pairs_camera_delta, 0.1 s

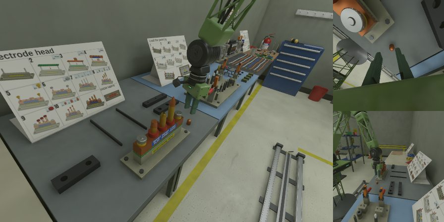R 98 -1 682, -12 83 55, -44 -54 72, 34. Base. Camera 446, 12 -83 -55

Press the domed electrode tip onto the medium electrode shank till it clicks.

position x=+9 y=+15 z=+27 rotation rx=+0.0 ry=+3.4 rz=+2.2
